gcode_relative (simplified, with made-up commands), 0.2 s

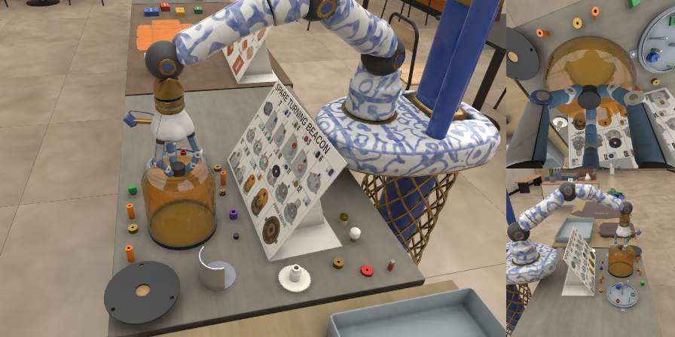R 626 166 186, -1 1 -100, -72 -69 0, 29, tips 0 -23 146, 17 9 146, -21 13 146. Base. Camera 635 894 722, -20 -77 -60, -97 23 4

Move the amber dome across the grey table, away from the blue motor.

G91 G1 X-0.7 Y0.1 Z-0.4 A0.0 B0.1 C0.5 S13.8
